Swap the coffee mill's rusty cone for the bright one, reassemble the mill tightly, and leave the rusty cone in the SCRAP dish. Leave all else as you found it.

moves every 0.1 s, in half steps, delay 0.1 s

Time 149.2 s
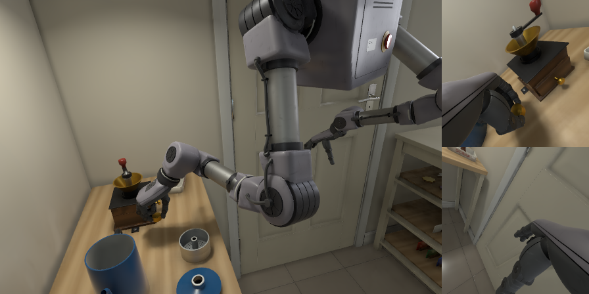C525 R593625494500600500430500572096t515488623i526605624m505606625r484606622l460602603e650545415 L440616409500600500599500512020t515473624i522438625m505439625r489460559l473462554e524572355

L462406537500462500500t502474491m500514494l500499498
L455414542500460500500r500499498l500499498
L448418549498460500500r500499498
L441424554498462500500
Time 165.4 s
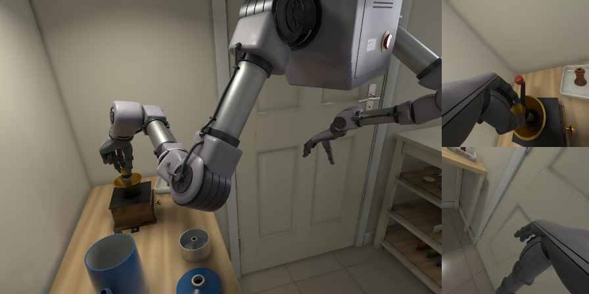C525 R593625494500600500430500572096t515488623i526605624m505606625r484606622l460602603e650545416 L416592431499600499561499421019t515472624i522437625m505438625r488459558l473461553e481556349

L498500498501614496500r500499498l500499499
L499500496501614496500
L498500498502616498500
L498500498502618498500
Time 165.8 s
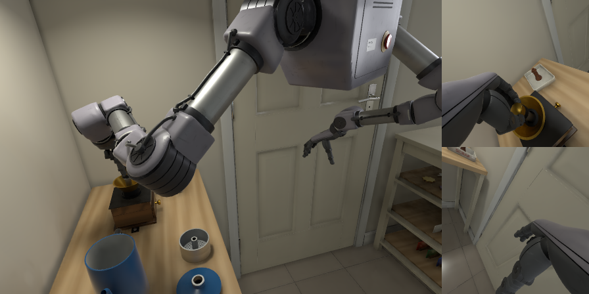C525 R593625494500600500430500572096t515488623i526605624m505606625r484606622l460602603e650545415 L416592431499600499485499401019t515472624i522437625m505438625r488458556l472461552e469548352

L498498498500612498500t502480494i499512496m500509496r500499500l500499499
L498498500498574498500t501493499i500504499m500503499l500500499
L498498500498532500500t500501500i500499500m500499500r500501500l500501500
Lr500501500l500501501
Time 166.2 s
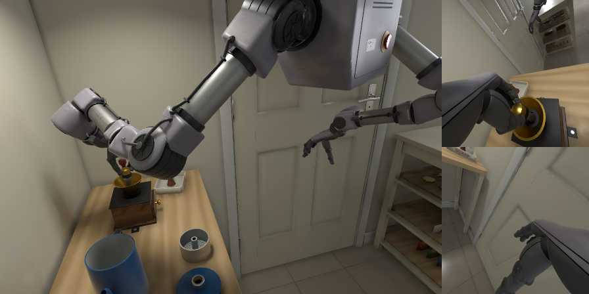C525 R593625494500600500430500572096t515488623i526605624m505606625r484606622l460602603e650545415 L416592431500600500437500423022t516473624i522436626m505437625r488458556l472461551e464552369

Lm500499500
Lt499501500i500500499
Lt499503500i500498500m500498500
Lt499506500i501493500m500493500r500501503l500500502
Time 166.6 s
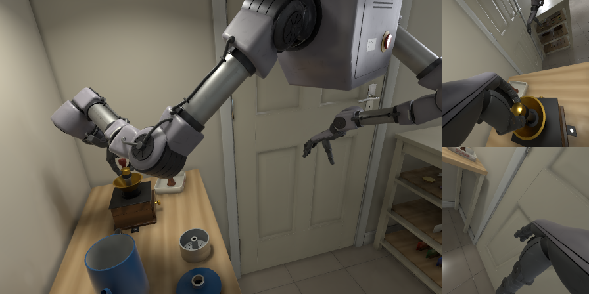C525 R593625494500600500430500572096t515488623i526605624m505606625r484606622l460602603e650545415 L416592431499600500437499423025t515475624i522434625m505435625r488458556l473461552e464552370

Lt500504500m500492500r500501505l500501505
Lt500501500i500497500m500496500r500501505
L500500500500490500500r500501506l500501504
L500500500500456500500r500500505l500501503
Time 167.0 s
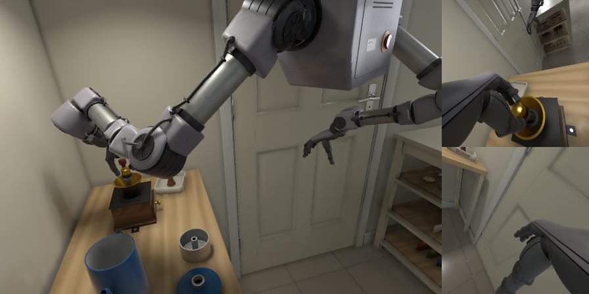C525 R593625494500600500430500572096t515488623i526605624m505606625r484606622l460602603e650545415 L416592431499600500438499421035t515478624i523428626m505428625r489460562l473462557e464552369

L500502498500420500500r500500504
L501502496500402500500
L502500500502398500500l500500501
L501498504502398502500
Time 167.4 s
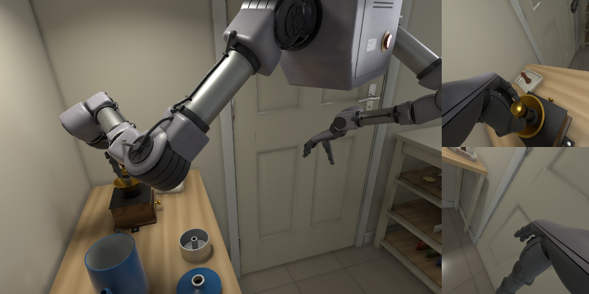C525 R593625494500600500430500572096t515488623i526605624m505606625r484606622l460602603e650545415 L415592430500600498496498400034t515478624i523429626m505429625r489460566l473463559e470547350

L502500502502398502500
L502500502504396503500
L502500502504396503500
L502498502502398502500
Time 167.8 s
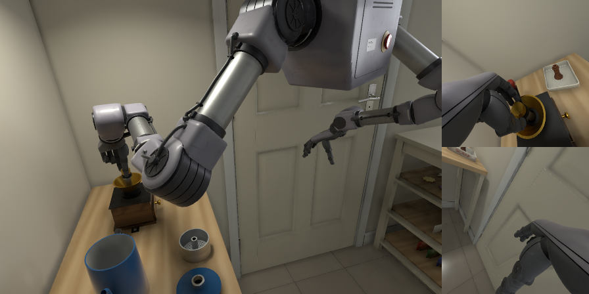C525 R593625494500600500430500572096t515488623i526605624m505606625r484606622l460602603e650545415 L416592430500600500564500423034t515478624i523429626m505429625r489460566l473463560e481556348

L500498502500398502500
L500500500500396502500
L500500500498396502500
L502500500498394500500
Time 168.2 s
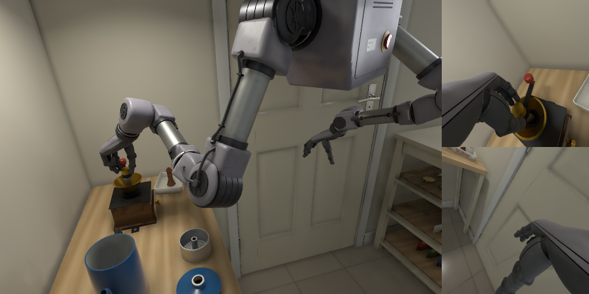C525 R593625494500600500430500572096t515488623i526605624m505606625r484606622l460602603e650545415 L416592430500600501599500484034t515478624i523429626m505429625r489460566l473463560e495573372

L502500502498396500500t500498500i500503500m500502500
L502500502498398500500t500495500i499506500m500505500
L502500502498408502500i499506500m500505500
L502500502498440502500t500496500i499506500m500505500
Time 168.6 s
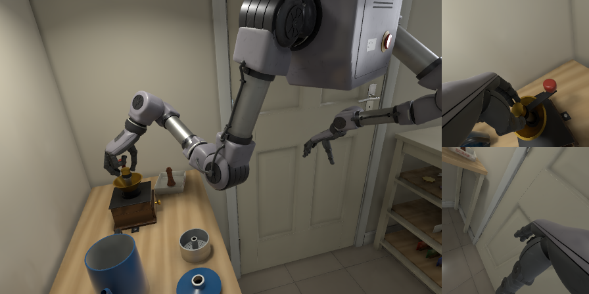C525 R593625494500600500430500572096t515488623i526605624m505606625r484606622l460602603e650545415 L416592431500600501586500552026t515474624i522434626m505433625r489460566l473463560e497576397

Lt500501500i499506500m500505500
L500500498498496500500i500502499m500505500
Lm500506500
Lt501493499i499506499m500502499
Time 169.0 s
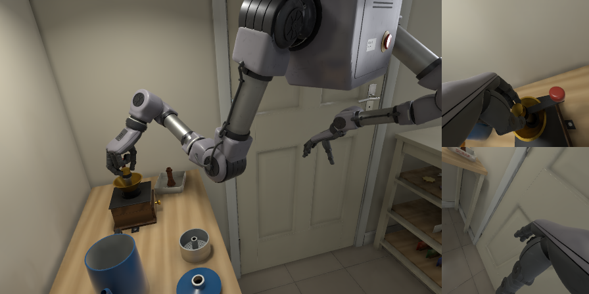C525 R593625494500600500430500572096t515488623i526605624m505606625r484606622l460602603e650545415 L416592431499600500580501560024t515475624i522436626m505437626r489460566l473463560e496575401

L502500500500510500500t502483496i499512497m500507496r500500498l500500498
L502502500500550498500t503474492i499517495m500512494r500500497
L500502500500590498500t503472490i499518494m500514494r500500497l500500497
L500500498500614500500t501482495i499513496m500509496r500500497
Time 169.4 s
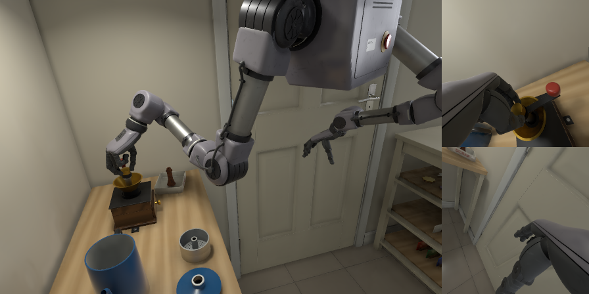C525 R593625494500600500430500572096t515488623i526605624m505606625r484606622l460602603e650545415 L416592431500600500595500532019t515472624i522437626m505439625r489460563l473463557e498576392

L500500498500618500500t502479493i499514495m500509496r500500497l500500498
L502500498500620500500t502475491i499515494m500510495r500500497l500500498
L502500498500618498500t502473490i499517494m500511495r500500497l500500498
L500500498500618498500r500499497l500500498
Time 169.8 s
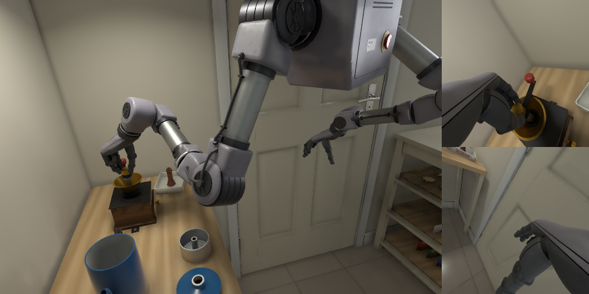C525 R593625494500600500430500572096t515488623i526605624m505606625r484606622l460602603e650545416 L416592431499600499588500452019t515472624i522437626m505439625r489460559l473463555e490567361

L500500498500618498500l500499498
L500500498502616498500r500499498l500499498
L498500498501614496500
L499500496500616498500
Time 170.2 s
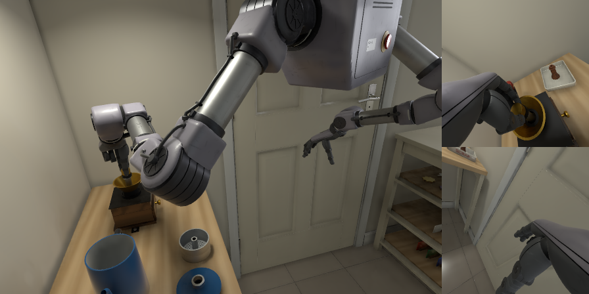C525 R593625494500600500430500572096t515488623i526605624m505606625r484606622l460602603e650545415 L416592431500600499523499403019t515472624i522437626m505438625r488459557l473462552e474548347

L498500498500616498500r500499499l500499499
L498500498500618498500
L498498498500606498500t501482495i499513496m500509497
L498498498500570498500t500495499i500504499m500503499l500501500
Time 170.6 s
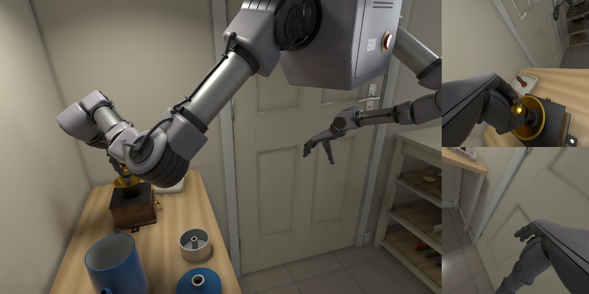C525 R593625494500600500430500572096t515488623i526605624m505606625r484606622l460602603e650545415 L416592431499600501446500416019t515472624i522437626m505438625r488458556l472461552e465551365

Lt500501500i500499500m500499500r500501501l500501501
L498500498498506500500
Li500499500m500499500
L500500500498500500500t500501500
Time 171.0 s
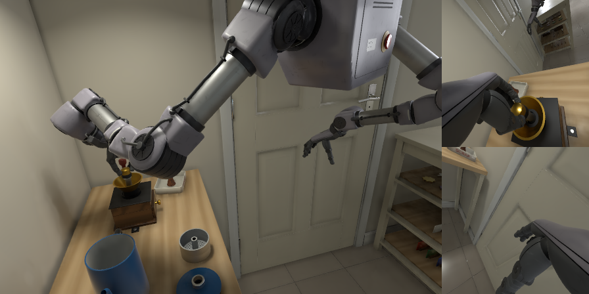C525 R593625494500600500430500572096t515488623i526605624m505606625r484606622l460602603e650545415 L416592431500600501437500423023t515473624i522434626m505436626r488459557l473462552e464552369

Lt500503500i500498500m500497500
Lt500507500i501493499m500492499r500501503l500500502
Lt500505500r500501505l500501504
Lt500501500i500497499m500496500r500501506l500501505
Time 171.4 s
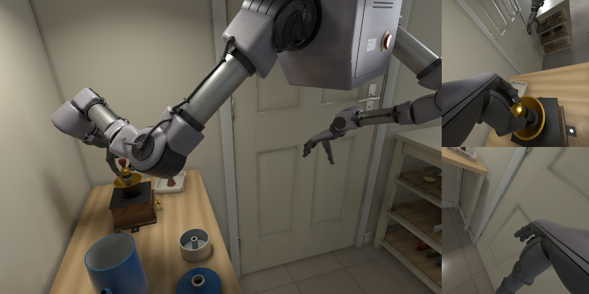C525 R593625494500600500430500572096t515488623i526605624m505606625r484606622l460602603e650545415 L416592431500600500437500423035t515479624i523429625m505429625r489460559l473462554e464552370

L500500500500492500500r500500506l500500504
L500500500500456500500i500501500r500500504l500500503
L500500498500420500500m500501500
L501500496500400500500r500500501
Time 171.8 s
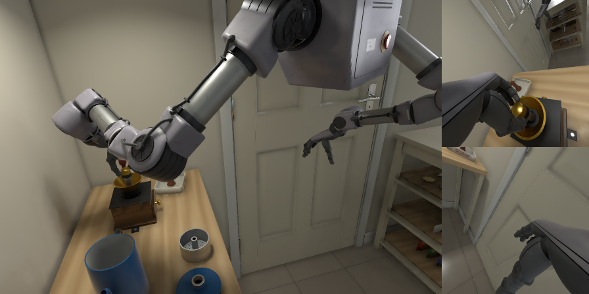C525 R593625494500600500430500572096t515488623i526605624m505606625r484606622l460602603e650545415 L416592431500600499461499408034t515478624i523429625m505429625r489460565l473463559e466550360

L500500500502396502500
L502500502502396502500
L502500502502400502500
L502500502502398502500
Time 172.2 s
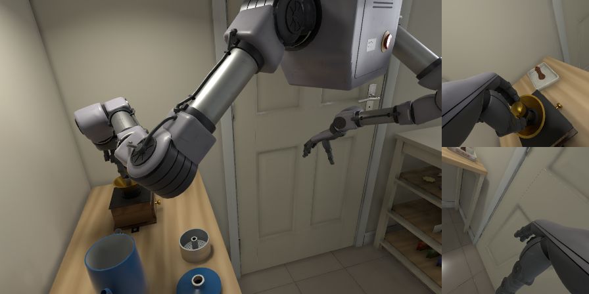C525 R593625494500600500430500572096t515488623i526605624m505606625r484606622l460602603e650545415 L416592430500600498532498405034t515478624i523429625m505429625r489460566l473463559e474548346

L501500504502396502500
L502498502502398502500
L500498500502398502500
L498500500500394502500
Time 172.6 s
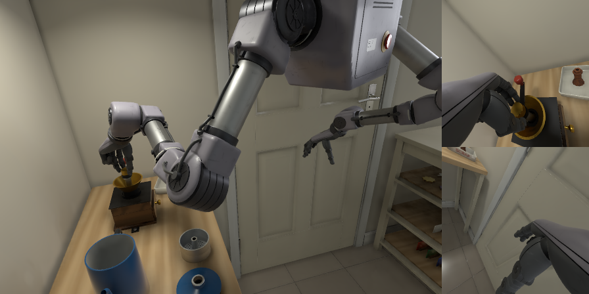C525 R593625494500600500430500572096t515488623i526605624m505606625r484606622l460602603e650545415 L416592430500600500586500450034t515478624i523429625m505429625r489460566l473463559e488565358

L500500502498396502500
L502500502498398500500
L502500500498396500500t500499500i500502500m500502500
L502500500498396500500t500496500i500505500m500505500
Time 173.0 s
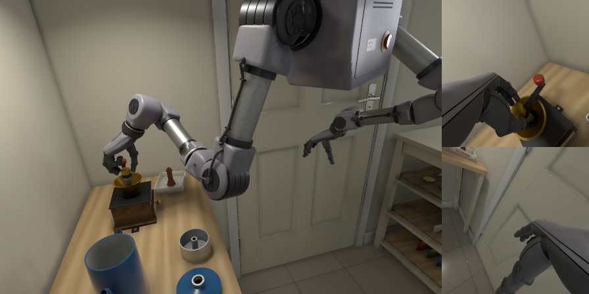C525 R593625494500600500430500572096t515488623i526605624m505606625r484606622l460602603e650545415 L416592430500600501598499520033t515477624i523429625m505430625r489460566l473463559e497576386

L502500502498404502500m500505500
L500500502498442502500t500496500i500505500m500505500
L500500500498478500500t499496500i500505500m500505500
Lt500501500i500505500m500505500
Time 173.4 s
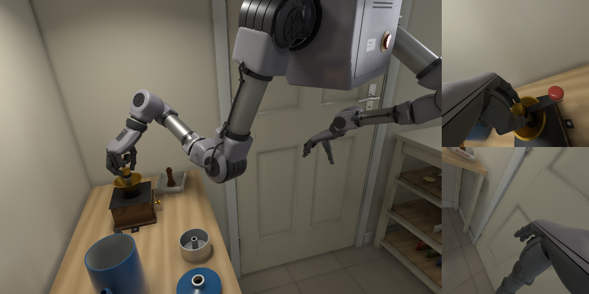C525 R593625494500600500430500572096t515488623i526605624m505606625r484606622l460602603e650545415 L416592431499600501580500560024t515474624i522435625m505436626r489460566l473463559e496575400

Lt500499500i500501500m500501500
L502502500498500500500t501487496i500505498m500505497r500500499l500500499
L502502500498510500500t502476492i499510496m500509495r500500497l500500497
L500502500500550500500t502471490i499513495m500512494
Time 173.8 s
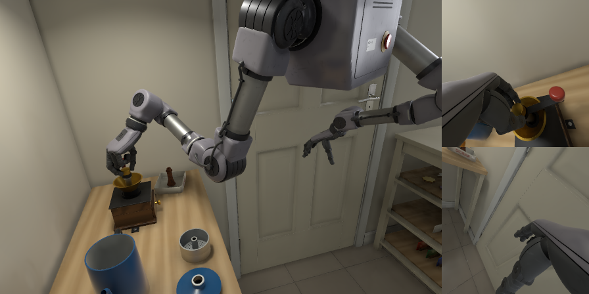C525 R593625494500600500430500572096t515488623i526605624m505606625r484606622l460602603e650545415 L416592431500600500581500559021t516472624i522436625m505437625r489460565l473463558e497575400

L500500498500592500500t502474491r500500497l500500497
L500500498500614500500i499513496m500513495r500500497l500500498
L498500498500618500500l500500498
L498498498500618500500m500512495r500500497l500499498
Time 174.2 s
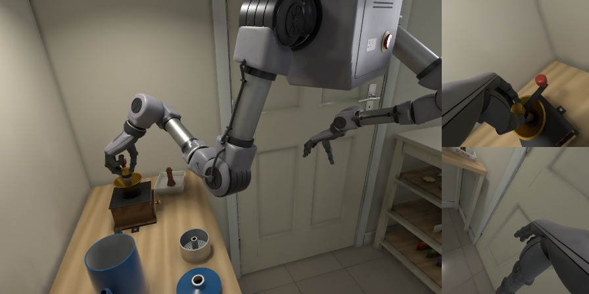C525 R593625494500600500430500572096t515488623i526605624m505606625r484606622l460602603e650545415 L416592431500600499600500491020t515472624i522437625m505438625r489460561l473463555e496574377

L500498498500618498500
L500500500500618498500t503473490r500499497l500499498
L500500500502616498500
L500500498502618498500
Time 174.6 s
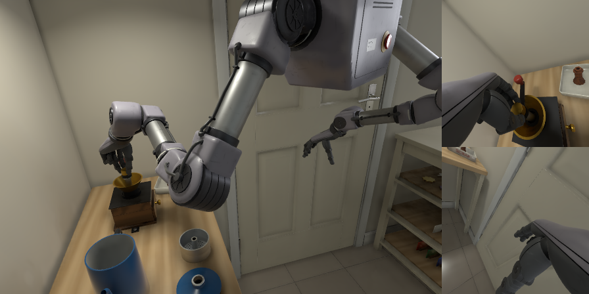C525 R593625494500600500430500572096t515488623i526605624m505606625r484606622l460602603e650545416 L416592431499600498560499420020t515471624i522436625m505438625r488459557l473461552e481556349

L498500498501614496500i499514495r500499499l500499499
L498500498500616498500
L498500498502616498500
L500500498500620498500
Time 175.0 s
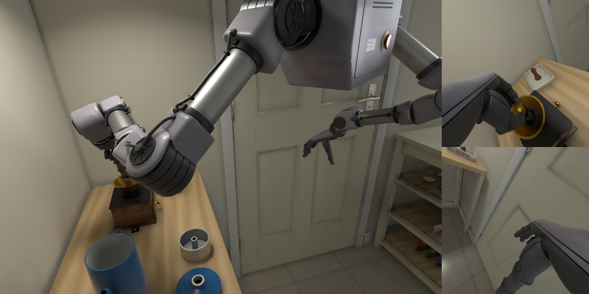C525 R593625494500600500430500572096t515488623i526605624m505606625r484606622l460602603e650545415 L416592431499600499484499401020t516471624i522435625m505437625r488458557l472461551e469548353

L500498500500610498500t501482495i499511497m500509497r500499499
L500498500500570498500t500495499i500503499m500503499r500499500
L500498500498530498500t500501500i500499500m500499500r500501500
Lr500501501
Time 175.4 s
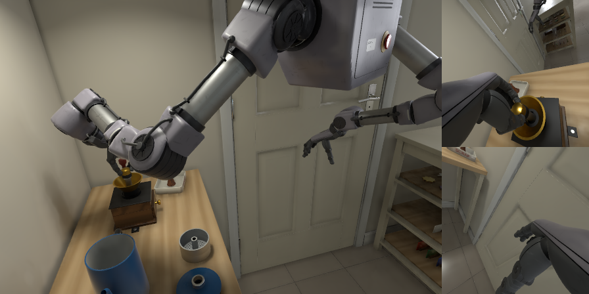C525 R593625494500600500430500572096t515488623i526605624m505606625r484606622l460602603e650545415 L416592431499600500437500422022t516473624i522434625m505436625r488457556l472461551e464552369

hold
Lt500500499i500499500m500499500
Lt500503500i500497500m500497500
Lt500505500i501495500m500494500r500501503l500501503
Li500496500r500501505l500501504
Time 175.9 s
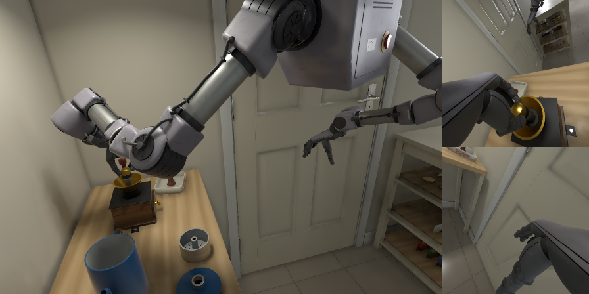C525 R593625494500600500430500572096t515488623i526605624m505606625r484606622l460602603e650545415 L416592431500600499436499423029t516476624i522431625m505432625r488458558l472461552e464552370

L500500500500490500500t499502500i500498500r500501506l500502505
L500500500500456500500r500501505l500501505
L500502498500420500500r500501504
L501502496502402500500
